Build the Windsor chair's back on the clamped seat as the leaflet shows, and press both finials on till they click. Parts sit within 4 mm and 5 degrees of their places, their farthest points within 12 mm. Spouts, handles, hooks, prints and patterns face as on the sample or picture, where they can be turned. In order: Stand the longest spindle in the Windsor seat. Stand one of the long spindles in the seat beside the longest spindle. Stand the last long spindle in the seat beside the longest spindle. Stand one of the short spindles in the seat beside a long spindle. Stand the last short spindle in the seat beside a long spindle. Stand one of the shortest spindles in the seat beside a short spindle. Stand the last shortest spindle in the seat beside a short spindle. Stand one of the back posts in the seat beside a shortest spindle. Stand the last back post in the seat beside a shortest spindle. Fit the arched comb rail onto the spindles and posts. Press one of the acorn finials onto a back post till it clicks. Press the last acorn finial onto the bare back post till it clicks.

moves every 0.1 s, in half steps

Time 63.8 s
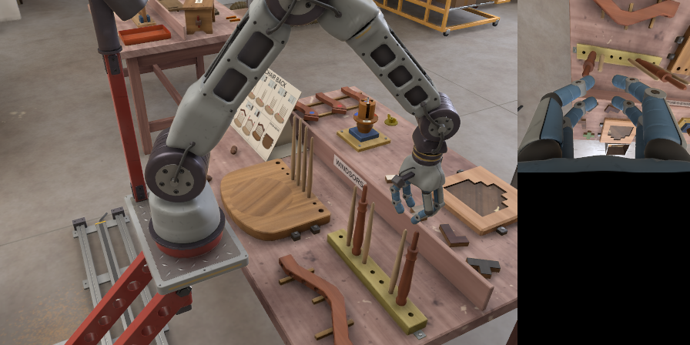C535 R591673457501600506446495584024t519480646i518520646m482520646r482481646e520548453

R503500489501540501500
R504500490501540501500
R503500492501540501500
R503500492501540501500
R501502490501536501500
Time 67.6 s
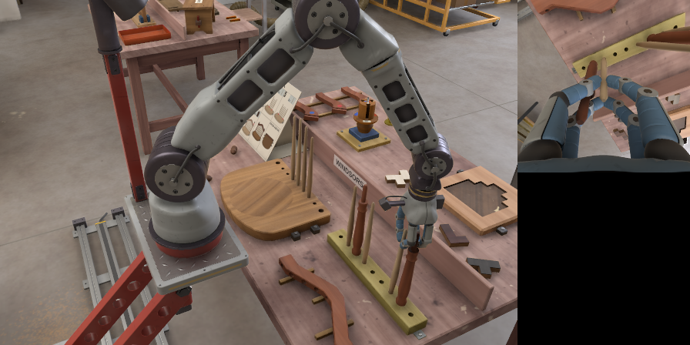C535 R592694454502600506494494600004t519491646i518510646m482504646r482494646e532558452

hold
hold
R503500506497500500500
R504500513494500500500
R503500517493500501500
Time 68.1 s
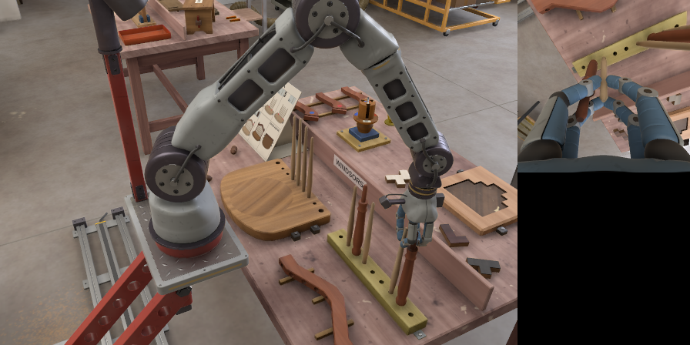C535 R593694456502600504494496600004t519491646i518510646m482504646r482494646e532558453

R501498516493500501500
R501488513493500501500
R501474510
R501446504497500500500
R501422501
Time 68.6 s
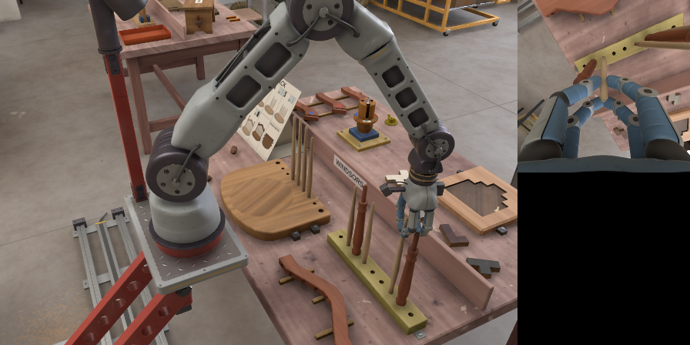C535 R593687458501600500494500600004t519491646i518510646m482504646r482494646e530556456

R500402503500494500500
R497402506500486500500
R494432511500474500500
R493470513500466503500
R493496516500460503500
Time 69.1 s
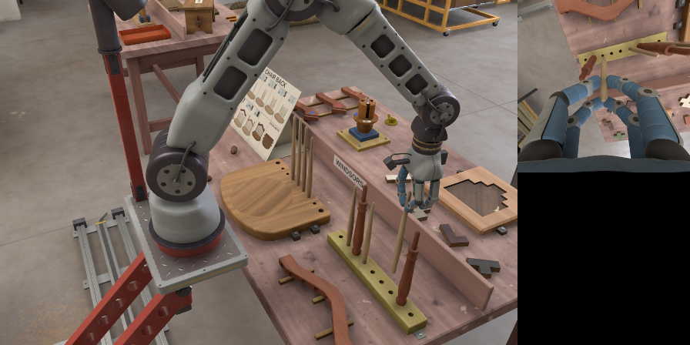C535 R592670460500600500475500597004t519491646i518510646m482504646r482494646e519548456

R492500517500460500500
R492502517500460500500
R493502516500460500500
R493502516501460501500
R492500517500460500500
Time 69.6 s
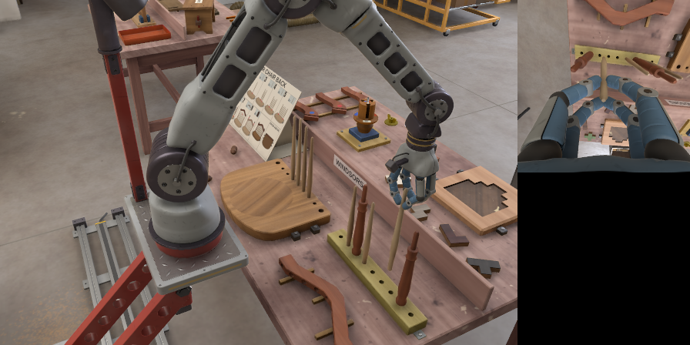C535 R590671464500600500443500582004t519491646i518510646m482504646r482494646e518547458

R492500517500460500500
R492500517500460500500
R492500514501460501500
R492500514501460501500
R490500516500460500500
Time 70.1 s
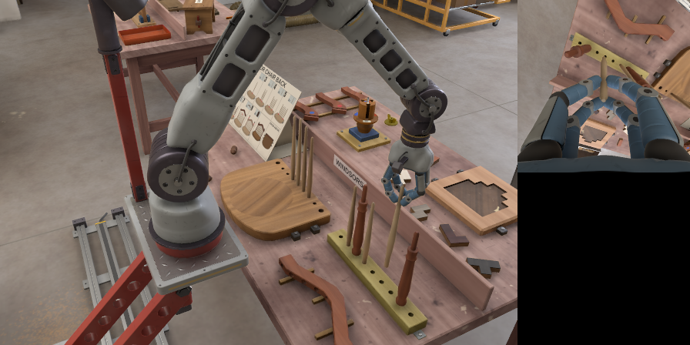C535 R587671468500600500418500557004t519491646i518510646m482504646r482494646e517546460

R492504517500462500500
R493520516500466500500
R496540510500474500500
R497550506500484500500
R499546501
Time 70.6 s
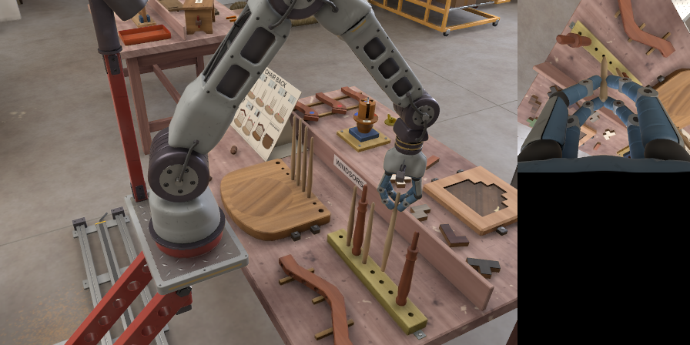C535 R586678471500600500407500536004t519491646i518510646m482504646r482494646e520548462

R500528500
hold
hold
R500500500
hold
hold
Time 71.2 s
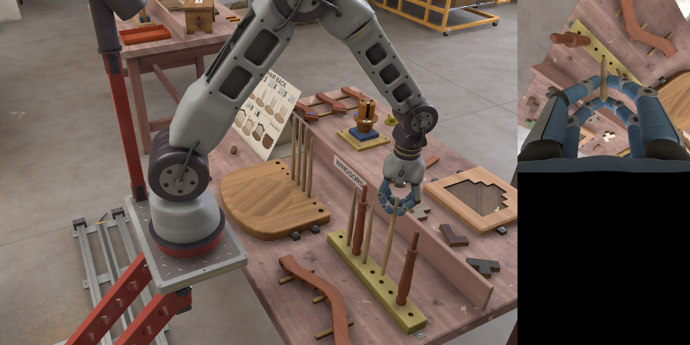C535 R586681471500600500407500537004t519491646i518510646m482504646r482494646e522550462

hold
hold
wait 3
R500514500
R501528499
R501534499
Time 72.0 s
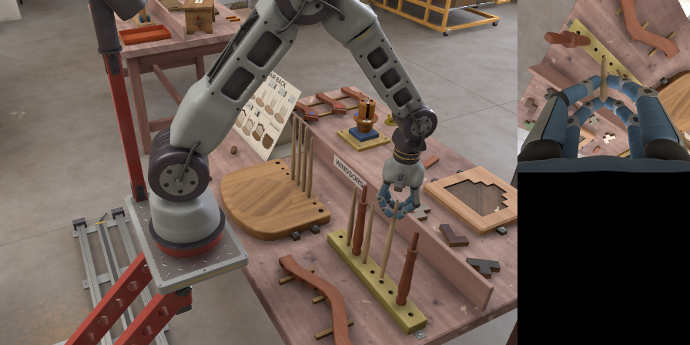C535 R586684471500600500407500537004t519491646i518510646m482504646r482494646e523551462

R501526499
R500522500
R501518501
R500512500
hold
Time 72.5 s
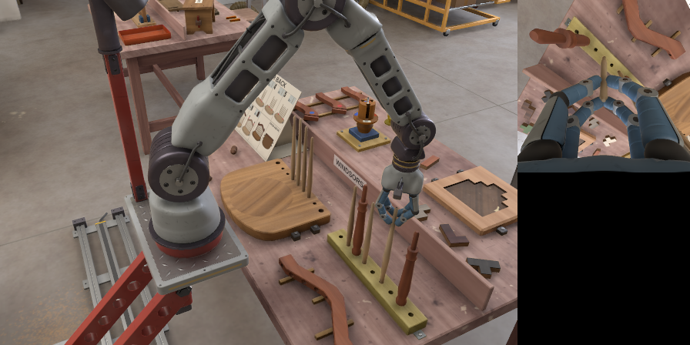C535 R586689471500600500407500537004t519491646i518510646m482504646r482494646e527554463

hold
hold
R499514501
R497526503500500497500
R497530503
R497520500t500511495i500484493m500483491r500517492
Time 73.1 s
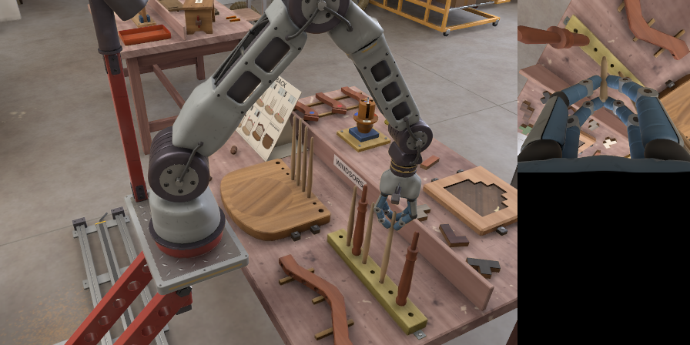C535 R586693471501600500407501537004t519491646i518510646m482504646r482494646e529555463

Rt500504499i500495498m500494498r500506498
Rt500499500i500501500m500501500r500499500
hold
Rt500499499
Ri500500499m500500499r500500499
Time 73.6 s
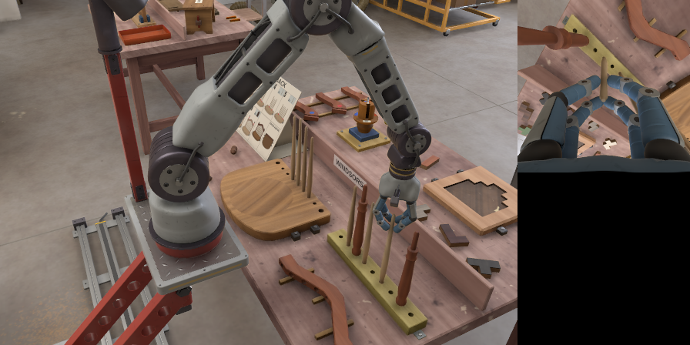C535 R586694471501600500407501537008t519488646i518512646m482506647r482492646e529556463

Rt500497500i500503500m500502500r500498500
Rt500492500i500508500m500508500r500492500
Rt500490500i500510500m500513500r500489500
Rt500494500i500506500
Rt500498501i500502501
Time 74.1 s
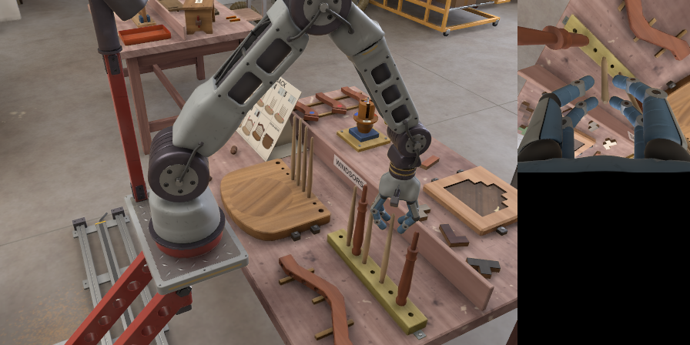C535 R586694471501600500407501537025t519479646i518521646m482516646r482483646e529556463

hold
hold
hold
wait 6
R500484500
R500468500
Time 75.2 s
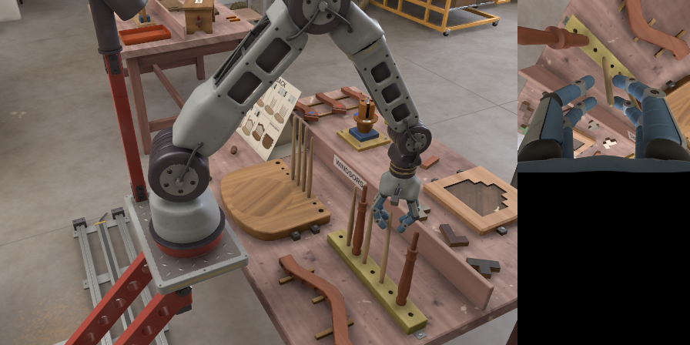C535 R586692471501600500407501537024t519480647i518520647m482520646r482481646e529555463

R500458500
R501458501
R500456500
R500456500
R497466506499494501500
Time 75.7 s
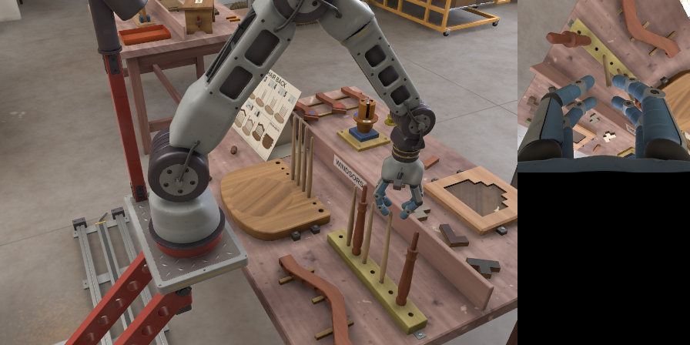C535 R586682471502600500407501537024t519480647i518520647m482520646r482481646e522550462

R496478510497490500500
R494490514497486500500
R494496514499486499500
R494500514499486499500
R496500513499488499500
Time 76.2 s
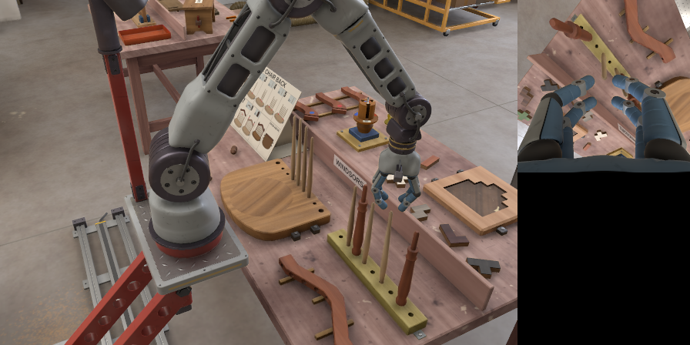C535 R585679474502600498404503526024t519480647i518520647m482520646r482481646e519548464

R497500508
hold
hold
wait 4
R501518499499498499500
R500536497
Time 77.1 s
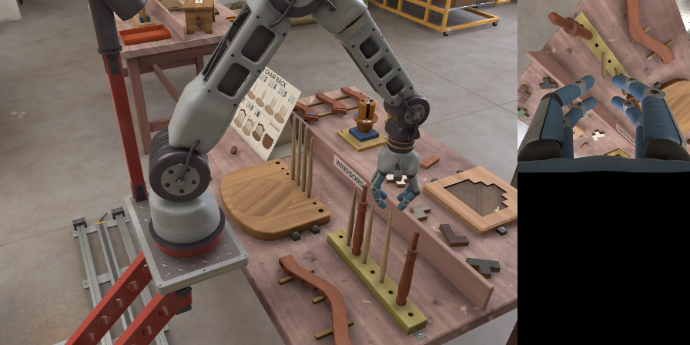C535 R584679475503600498403503524024t519480647i518520647m482520646r482481646e520549465

R499558496
R500570494
R501580496
R501580496
R500570497
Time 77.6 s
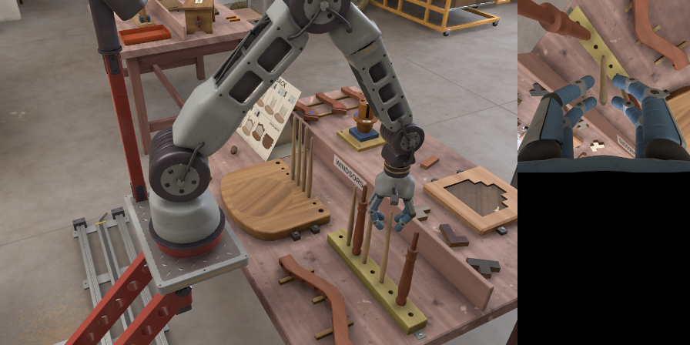C535 R585698474503600497403503523024t519480647i518520647m482520646r482481646e530557466

R501558496t500502500i500498500m500499501r500501501
R500540497t500505500i500494500m500496501r500504501
R500526497m500495500
R500512500t500505500i500494500m500494500r500506500
Rt500505500i500494500m500494500r500506500
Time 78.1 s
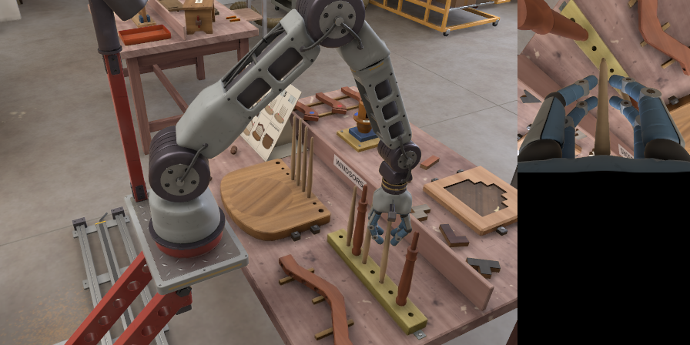C535 R585707473503600497403504523014t519485647i518515647m482515647r482484647e536563467

Rt500505500i500494500m500494500r500506500
Rt499500500i500497500m500494500r500506500
Ri500499499m500494499r500506499
Rm500494500r500506500
Rt500506498i500492497m500495498r500505498
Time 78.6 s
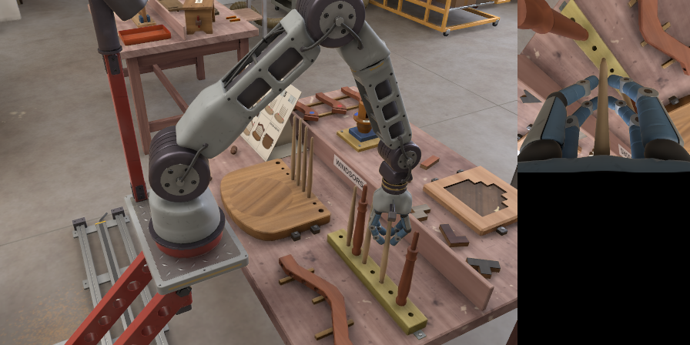C535 R585707473503600497403504523011t518486647i518513647m482507647r482493647e536563467

Rt501512496i500483494m500488494r500512494
Rt501517492i500476488m500480488r500520488
Rt500517492i500475487m500480488r500520488
Ri500475487
Rr500520489
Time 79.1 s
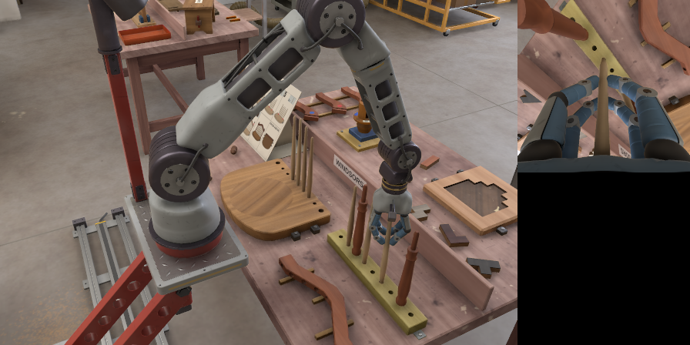C535 R585707473503600498403504523007t518488646i518511647m482505645r482495645e536563467

hold
R500500497501500501500
R501500493504500501500
R503500489507500501500
R504498487508500500500
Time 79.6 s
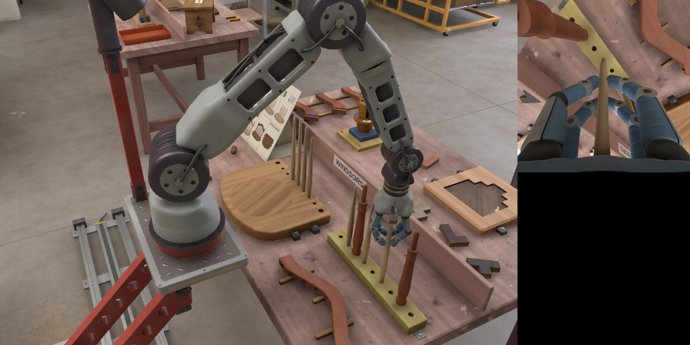C535 R585707472502600501403502523007t518488646i518511647m482505645r482495645e537563465

R504486490507500501500
R501464496
R501436499
R500412500
R500394500
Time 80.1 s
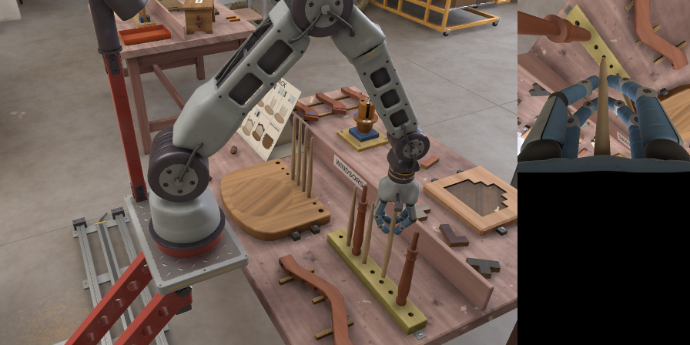C535 R585696471502600503403501523007t518488646i518511647m482505645r482495645e530556462

R500386500
R493386504
R479394513
R456420530
R432458551
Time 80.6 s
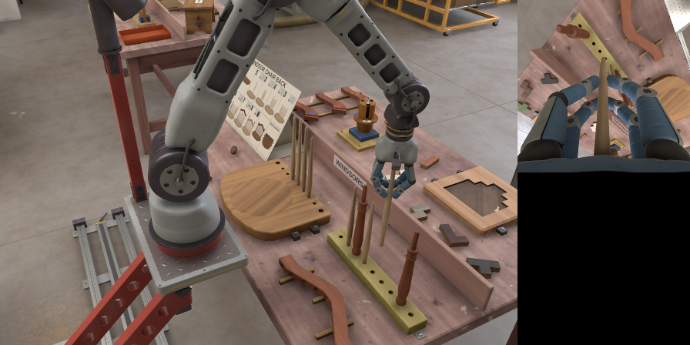C535 R579668475502600503403501523007t518488646i518511647m482505645r482495645e511543461

R418490571
R420502584501502501500
R429504593
R442502601
R449502605
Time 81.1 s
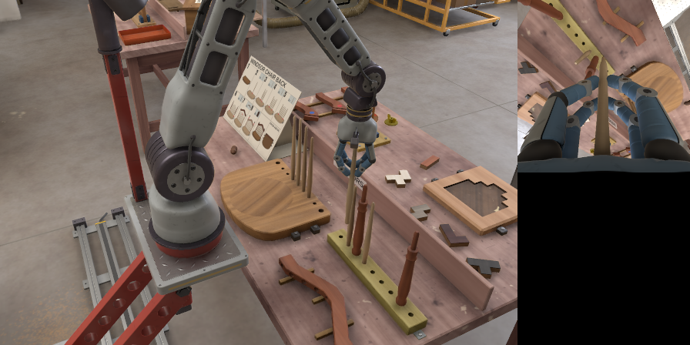C535 R561668498502600503403501524007t518488646i518511647m482505645r482495645e500539469

R454502606
R452502608501502501500
R454502609
R454502609
R454502606
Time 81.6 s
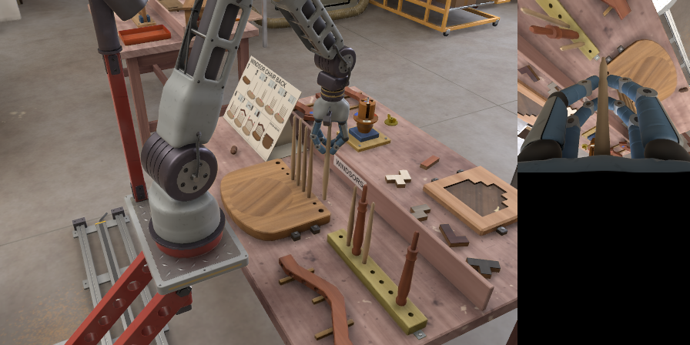C535 R550669522501600503403500525007t518488646i518511647m482505645r482495645e496540480

R454502606
R454502606
R452504608500502500500
R454504606
R455502608
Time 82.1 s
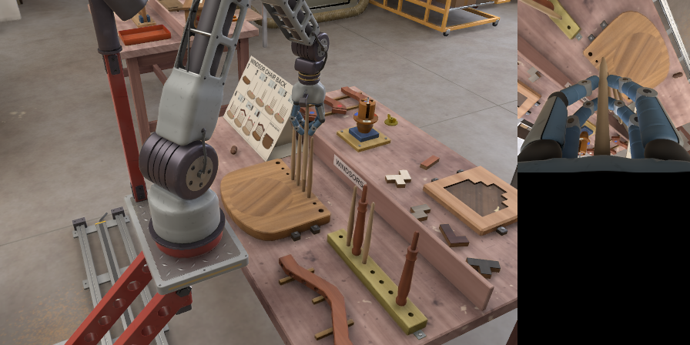C535 R538670549501600503403501525007t518488646i518511647m482505645r482495645e493543494

R454502606
R452502608
R454502606501502501500
R458502608
R465504609
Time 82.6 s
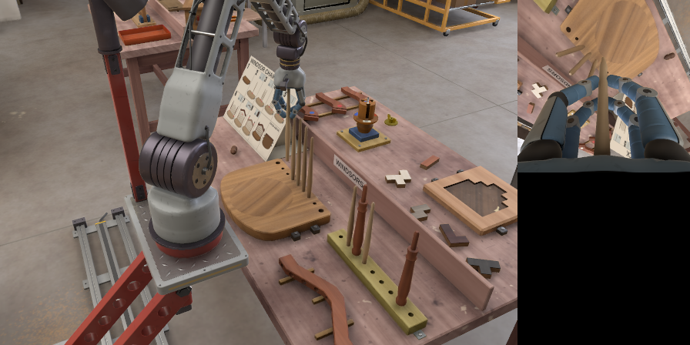C535 R526670576501600503404500526007t518488646i518511647m482505645r482495645e490550508

R486506608
R516508600
R531522576
R526546542
R513566516i501475487
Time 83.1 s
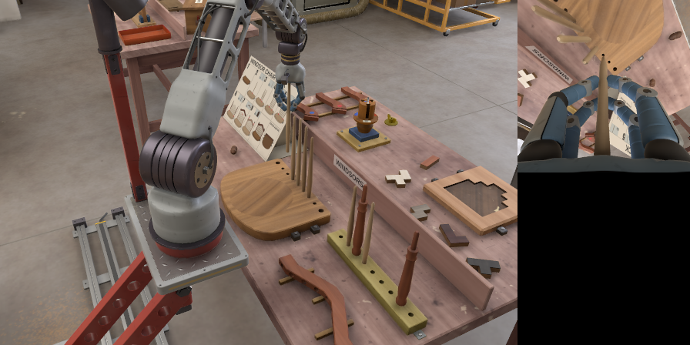C535 R528677598500600503404500526007t518488646i518511647m482505645r482495645e493563523

R504574504
R501570501
R500560500
R499540499i501475487
R499518499i501475487
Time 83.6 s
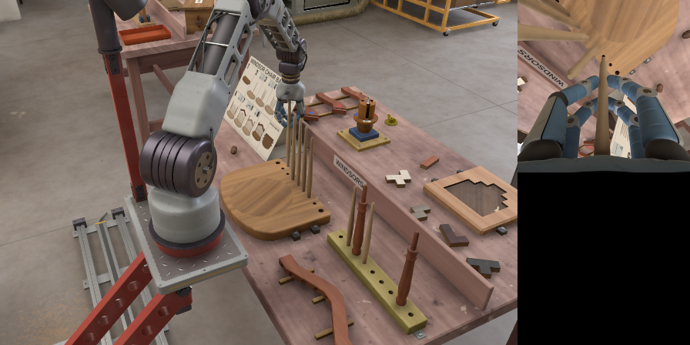C535 R528691598501600503404500526007t518488646i518511647m482505645r482495645e496570529

Ri501475487
Ri501475487
Ri501475487
Ri501475487
Ri501475487
Ri501475487
Ri501475487
Ri502475487
Ri502475487
R500504500i502475487
R500518500i502475487
R500532500i502475487
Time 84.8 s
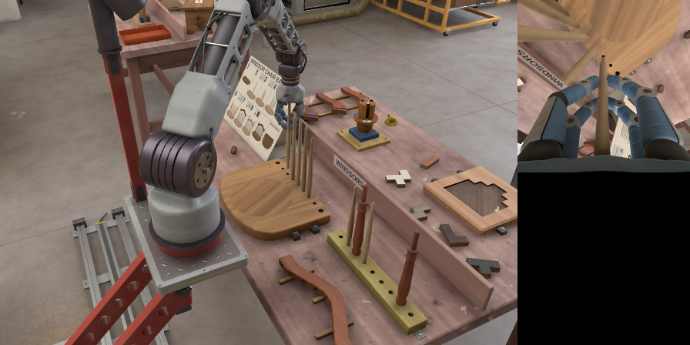C535 R528693598501600504403500526007t518488646i518511647m482505645r482495645e496571529

R501534499t500516493i502475487
R500526500i502475487
R500522500i502475487
R500520500i502475487
R500512500i502475487
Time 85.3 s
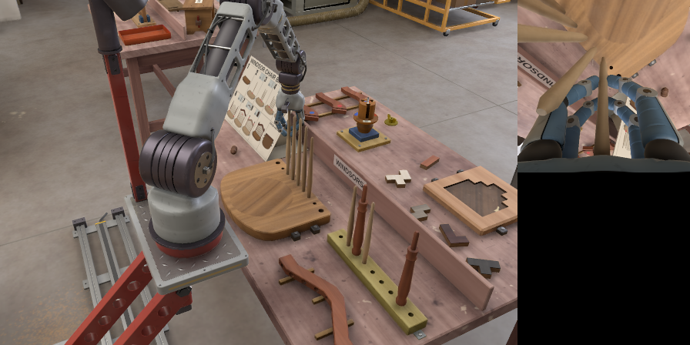C535 R528699598501600504404500526007t518488647i518511647m482505645r482495645e498574532

Ri502475487
R500504500i502475487
Ri502475487
Ri502475487
R499508499i502475487
R499516499i502475487
R497524497497500500500i502475487
R497530497i502475487
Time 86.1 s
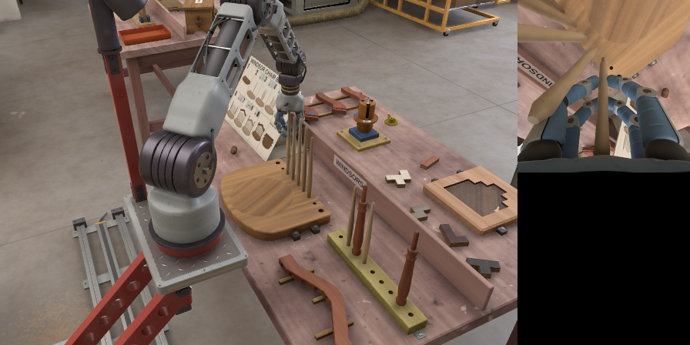C535 R528701598501600503404500526007t518488646i518511647m482505645r482495645e498575533

R497538497i502475487
R500542497i502475487
R500544497i502475487
R499542496i502475487
R497536494499500501500i502475488
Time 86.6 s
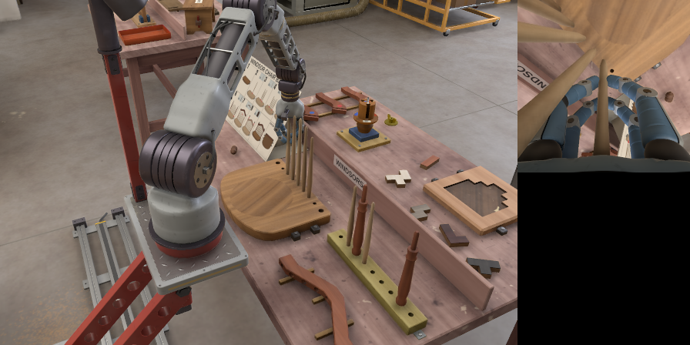C535 R528707598501600502403500526007t518488646i518511646m482505645r482495645e499579535

hold
hold
R497520497t500513494i500481491m500485492r500515492
R499514499501500499500t500504499i500493498m500495498r500505498
R500506500t500499500i500500501m500501500r500499500
R500500500503500500500i500501500
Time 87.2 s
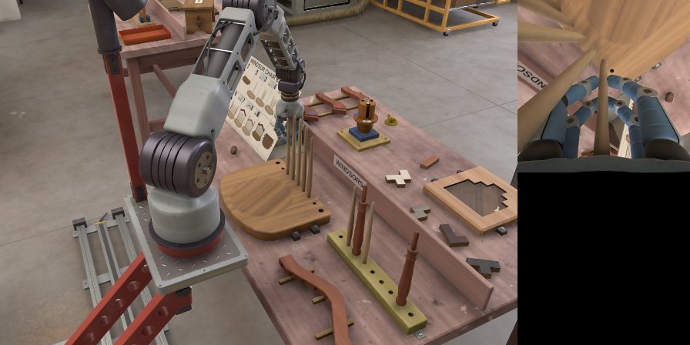C535 R528706598501600502403500526009t518487647i518512647m482506646r482494646e499579535

R500498500503502500500t500499500
R500496500i500500499m500500499r500500499
Rt500497499i500502499m500502499r500498499
Rt500493499i500506499m500509500r500491500
Rt500492500i500508500m500511501r500489501
